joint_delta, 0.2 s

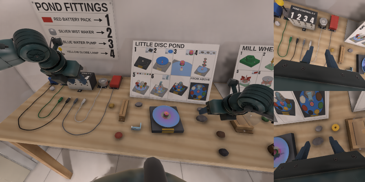R joints 47 63 -52 122 -127 77 47, 471 -267 63, 48 5 -88, 10 -100 0, 64. L joints 94 71 -83 122 73 -79 -127, 472 297 180, 50 0 -87, 1 -100 0, 40. Torso joints 331. Base. Camera 113 10 467, 75 9 -66, 12 -99 0

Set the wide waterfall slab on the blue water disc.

R485478485484472484498500 B500500500
